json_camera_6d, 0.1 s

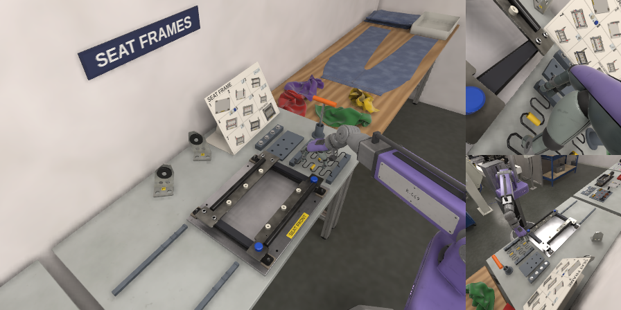R 339 30 1310, 11 67 73, -81 -37 46, 76, tips 15 2 122, 24 93 122, 6 93 123, -8 31 78, -18 32 70. Base. Camera 999, -4 -73 -68
{"arm": {"position": [0.339, 0.030, 1.310], "rotation": [-0.573, 0.646, -0.504, -0.812, -0.365, 0.456], "gripper": 0.076, "thumb": [0.015, 0.002, 0.122], "index": [0.024, 0.093, 0.122], "middle": [0.006, 0.093, 0.123], "ring": [-0.008, 0.031, 0.078], "little": [-0.018, 0.032, 0.070]}, "base": [0.000, 0.000, 0.000]}

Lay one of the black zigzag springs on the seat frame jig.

{"arm": {"position": [0.343, 0.034, 1.332], "rotation": [-0.611, 0.644, -0.460, -0.780, -0.393, 0.487], "gripper": 0.083, "thumb": [0.015, -0.002, 0.122], "index": [0.024, 0.096, 0.122], "middle": [0.006, 0.096, 0.123], "ring": [-0.008, 0.031, 0.078], "little": [-0.018, 0.032, 0.071]}, "base": [0.000, 0.000, 0.000]}
